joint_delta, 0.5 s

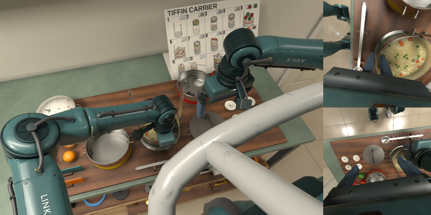R joints 99 46 -84 117 -79 98 -107, 385 -160 253, 0 0 -100, 0 100 0, 110. L joints 97 10 -116 94 95 -65 -15, 419 -5 73, 1 -1 -100, 99 -12 1, 18. Torso joints 452. Base. Camera 129 99 748, 52 -18 -83, -35 -94 -2

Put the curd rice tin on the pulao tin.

R500499500500501501500500 L553576517578510476499500 B500500500
